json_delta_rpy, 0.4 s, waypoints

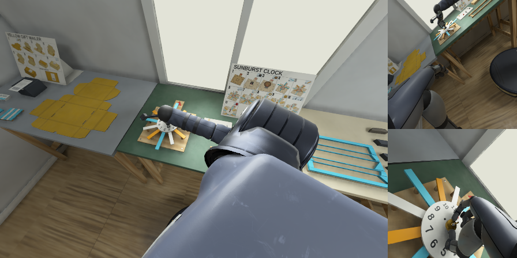R 507 -377 45, 0 0 -100, 70 -71 0, 9, tips 15 30 107, 19 63 108, 6 45 62, -10 43 56, -22 42 51. L 283 399 232, 0 0 -100, -35 94 0, 96, tips 15 29 113, 21 -122 113, 4 -123 115, -12 -123 111, -29 -118 91. Base. Head -54 55. Camera 92 -58 700, 34 -46 -82, -81 -59 0

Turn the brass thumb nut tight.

{"right": {"position": {"x": 0.9, "y": 0.6, "z": -1.1}, "rotation": {"roll": 0.0, "pitch": 0.0, "yaw": -5.5}, "grip": 0.00, "thumb": {"thumb_x": 8.9, "thumb_y": 24.0, "thumb_z": -16.0}, "index": {"index_x": 3.8, "index_y": -23.5, "index_z": -16.5}, "middle": {"middle_x": 0.0, "middle_y": 0.0, "middle_z": -0.1}, "ring": {"ring_x": -0.2, "ring_y": -0.6, "ring_z": 0.5}, "little": {"little_x": 0.3, "little_y": 0.0, "little_z": 0.0}}, "left": {"position": {"x": 0.5, "y": -0.2, "z": -0.1}, "thumb": {"thumb_x": 0.1, "thumb_y": 0.2, "thumb_z": -0.2}, "index": {"index_x": 0.0, "index_y": -0.6, "index_z": -0.5}, "middle": {"middle_x": 0.0, "middle_y": -0.4, "middle_z": -0.4}, "ring": {"ring_x": 0.0, "ring_y": 0.0, "ring_z": 0.1}, "little": {"little_x": -0.4, "little_y": -1.7, "little_z": -1.3}}, "base": {"forward": 0.0, "left": -0.1, "turn_left": 0.0}, "head": {"pan": 0.1, "tilt": 0.0}}
